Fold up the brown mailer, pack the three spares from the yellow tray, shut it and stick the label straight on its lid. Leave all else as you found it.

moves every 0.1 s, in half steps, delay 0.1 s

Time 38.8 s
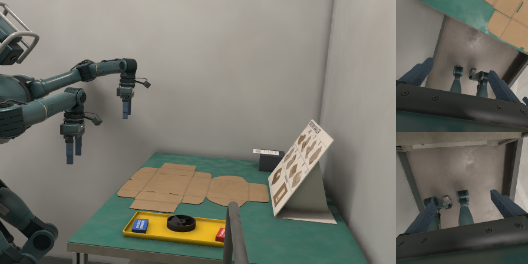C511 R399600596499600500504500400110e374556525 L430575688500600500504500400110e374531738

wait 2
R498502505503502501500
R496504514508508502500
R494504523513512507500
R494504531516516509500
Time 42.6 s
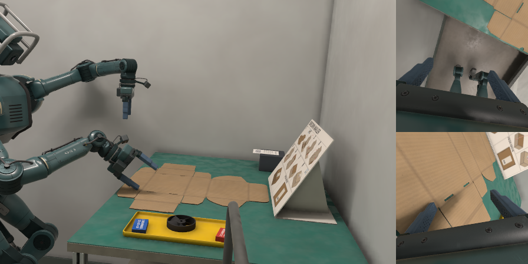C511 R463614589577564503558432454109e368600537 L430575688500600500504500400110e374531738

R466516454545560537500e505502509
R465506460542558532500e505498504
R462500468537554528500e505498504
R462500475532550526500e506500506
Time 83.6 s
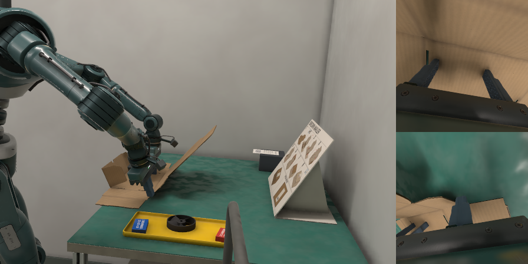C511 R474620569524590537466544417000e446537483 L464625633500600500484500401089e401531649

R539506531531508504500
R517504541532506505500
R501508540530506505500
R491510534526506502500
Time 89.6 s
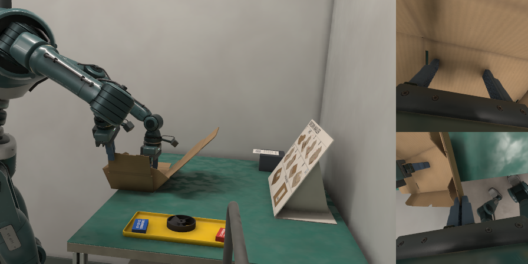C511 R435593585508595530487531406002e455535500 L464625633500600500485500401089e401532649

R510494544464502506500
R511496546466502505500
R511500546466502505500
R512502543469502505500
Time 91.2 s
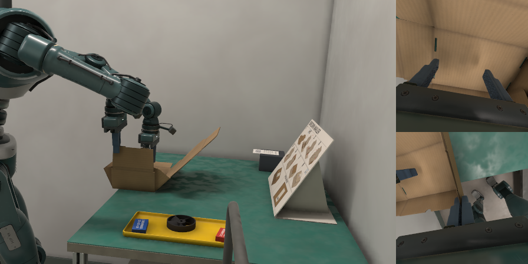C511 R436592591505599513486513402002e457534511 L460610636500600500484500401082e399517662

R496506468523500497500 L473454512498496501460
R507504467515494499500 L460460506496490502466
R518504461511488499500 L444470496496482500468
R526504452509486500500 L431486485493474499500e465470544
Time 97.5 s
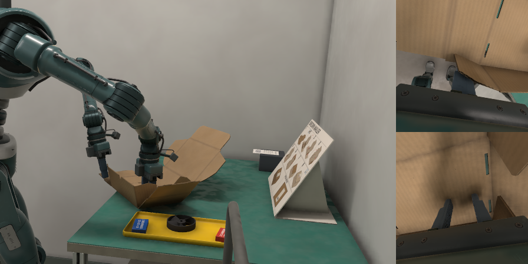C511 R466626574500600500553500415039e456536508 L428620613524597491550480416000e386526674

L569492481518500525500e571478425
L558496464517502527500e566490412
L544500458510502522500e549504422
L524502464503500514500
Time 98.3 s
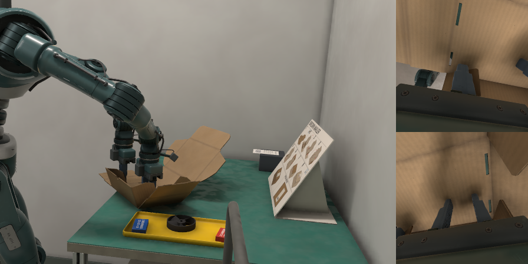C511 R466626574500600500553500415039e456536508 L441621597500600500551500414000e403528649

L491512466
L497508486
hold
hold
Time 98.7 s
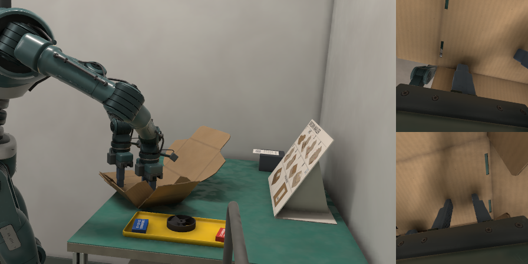C511 R466626574500600500553500415039e456536508 L440622593500600501552500414000e404529646

L498506496
hold
L507502505495500498500
L524498519488500495500
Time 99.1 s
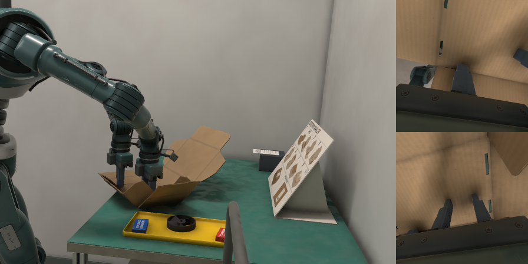C511 R466626574500600500553500415039e456536508 L441622593501600499551499414000e403529647

L542492544484500491500e483490548
L550486568483500484500e475486563
L543488588486498483500e465486573
L521494602495496482500e462486573
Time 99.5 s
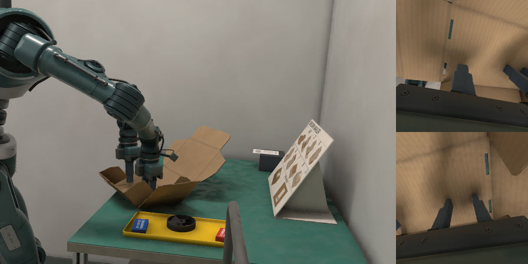C511 R466626574500600500553500415039e456536508 L450619607511599488551484415000e398527659

L505500606498490483500e454484575
L499500607496484484500
L500500606490480485500
L506500604485478485500
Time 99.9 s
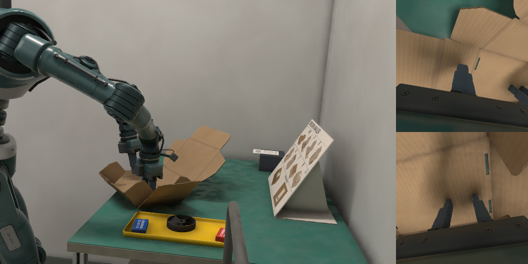C511 R466626574500600500553500415039e456536508 L450619631526596486557473422000e385524676

L526504591482478487500e452506537
L563504571477482487500
L578504544474488489500
L573506518471490493500
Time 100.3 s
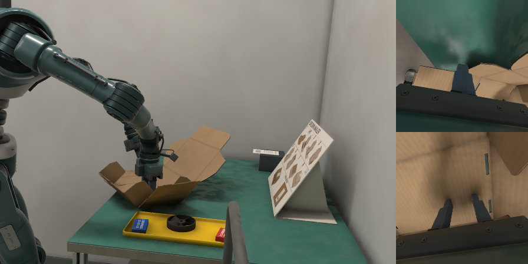C511 R466626574500600500553500415039e456536508 L461619646537589474563455437000e379530679

L556506490468490492500
L539506470468492490500
L523510463470494491500
L510514463474494494500
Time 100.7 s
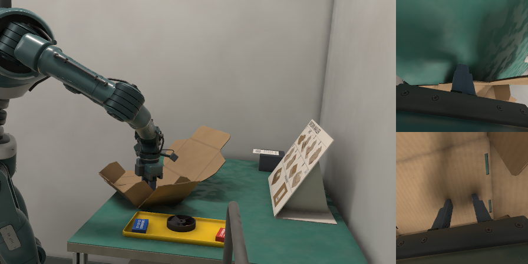C511 R466626574500600500553500415039e456536508 L469620642545578456563438454000e379541672

L492512468482496496500
L475512466
L468496474e478486530
L459472470e474462545
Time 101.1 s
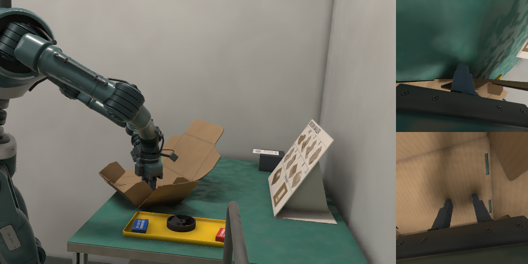C511 R466626574500600500553500415039e456536508 L465621636547574451563433460000e375543674

L459460458e486452542
L474462443502504504500
L494474433506508508500
L511486428511512512500
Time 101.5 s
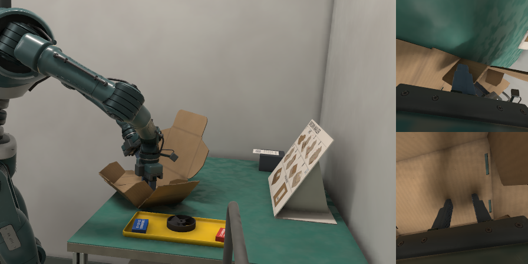C511 R466626574500600500553500415039e456536508 L459613624544576452563436457000e377533679

L521500437511512512500
L524510455510510510500
L528516471507510510500
L534522479507510510500
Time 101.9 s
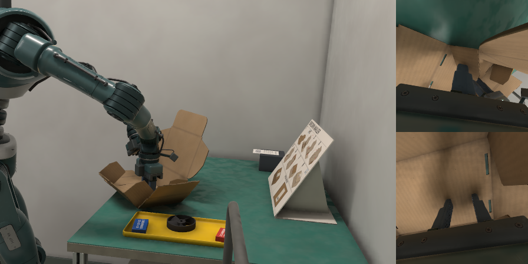C511 R466626574500600500553500415039e456536508 L464614614534583455564445446000e388531670

L537528485507508510500
L539530488505508509500
L530524493503506505500
L514514497
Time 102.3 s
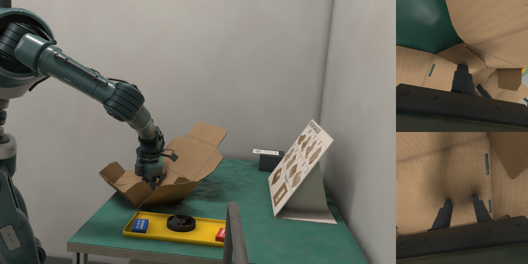C511 R466626574500600500553500415039e456536508 L471619611526586457564451441000e394537658

hold
hold
hold
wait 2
L503504501
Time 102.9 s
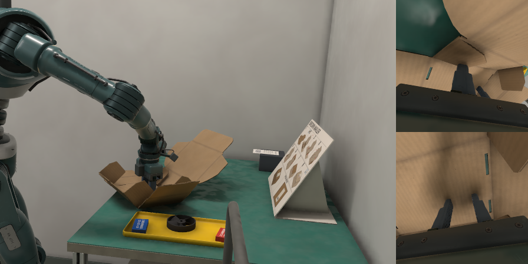C511 R466626574500600500553500415039e456536508 L471619611526586457564451440000e395537657

hold
L503504501
hold
hold
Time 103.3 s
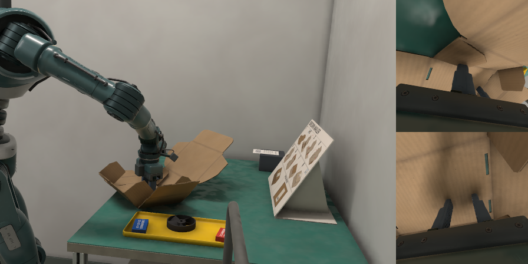C511 R466626574500600500553500415039e456536508 L471620611526586457564451441000e395537657

L486494494506504503500
L465482485512506505510e509454525
L447468481518506508507e512434530
L439460483521502514515e514428522
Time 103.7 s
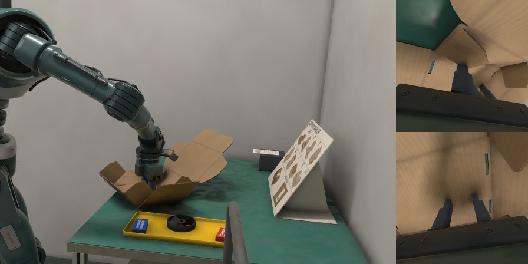C511 R466626574500600500553500415039e456536508 L466616609523590462563457436004e396528661

L453458493514490517500e510436515
L474460507508478519520
L489464513502472521500
L496468514500470521514
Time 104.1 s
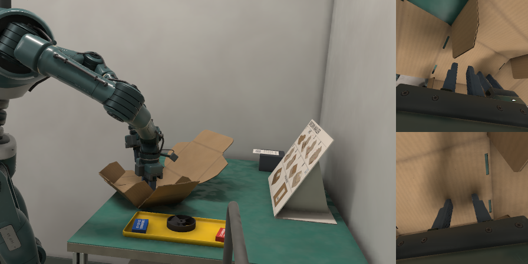C511 R466626574500600500553500415039e456536508 L457607608514595473574471439026e398517664

L500472516501470518500
L501474515501470518513
L503480514500468516500
L505486513503468514511
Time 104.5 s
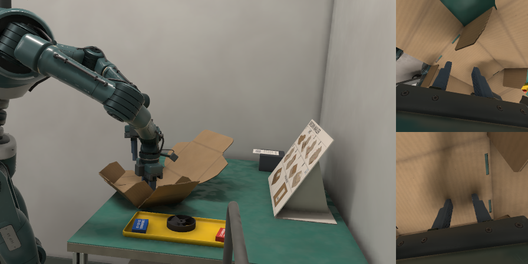C511 R466626574500600500553500415039e456536508 L456600611507597475590483459048e398513665

L507492512504470516500
L508494511504470516510e510488485
L508496511506468515500
L508498511508468514510
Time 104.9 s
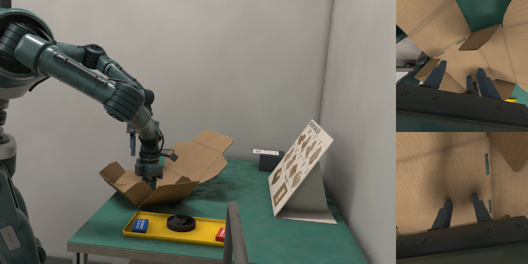C511 R466626574500600500553500415039e456536508 L457598614502598479598495482066e400511662

L508500511508468514500
L508500511506470515510
L509502509506470515500
L510502510508468514510
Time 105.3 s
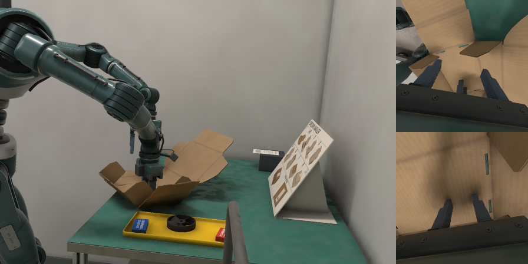C511 R466626574500600500553500415039e456536508 L458597616495599484600506506085e402511658

L510502510508468514500
L510502510508470514510
L509502509507470512500
L509502509507468512507e512500476
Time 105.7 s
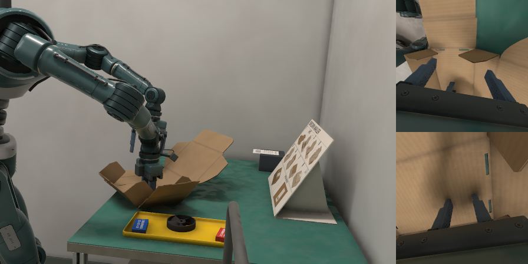C511 R466626574500600500553500415039e456536508 L460597618488598487594516531103e405513653

L508502507507472512500
L508500507506476511500
L506502506504486507500
hold
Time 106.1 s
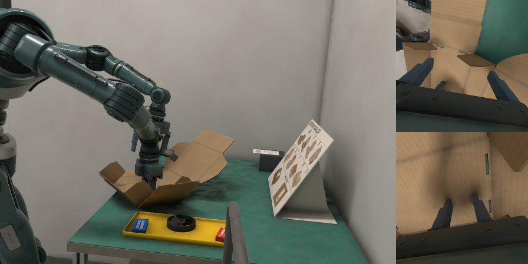C511 R466626574500600500553500415039e456536508 L461597620482598489584521550109e406513649

hold
hold
L506518503497500504500
L509534504497500506500
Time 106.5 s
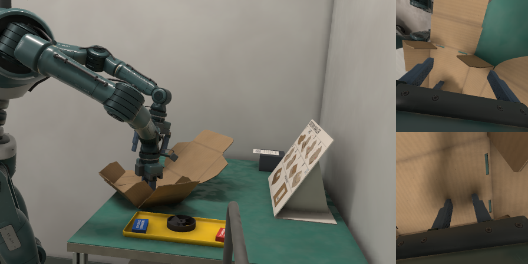C511 R466626574500600500553500415039e456536508 L461598620481598489584522550109e407515647

L503536501
L494528497
L481512490503500496500
L469500480505500493500
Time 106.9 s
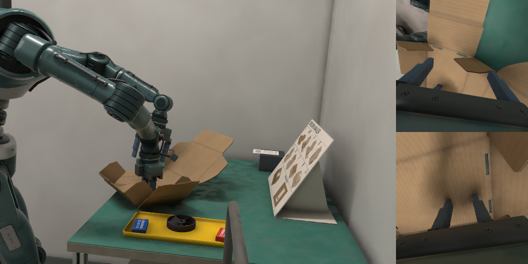C511 R466626574500600500553500415039e456536508 L460604619479597488583524550110e406518647

L460498476503500494500
L456502474e492472527
L456506474497500504500
L456510474496500509500
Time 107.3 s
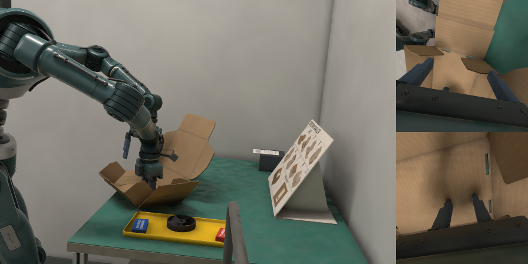C511 R466626574500600500553500415039e456536508 L452603614484598490584519550110e404512654

L461512478496500509500
L467516481497500504500
L480520488501500497500
L487524493504500495494
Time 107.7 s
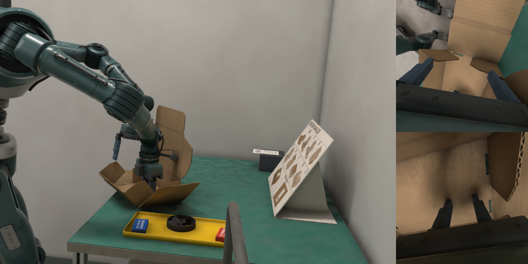C511 R466626574500600500553500415039e456536508 L445604610484598490584519551110e404510656

L494522497504500498500
L500520500499500503486
L508520507500500500500
L512520509503500496490
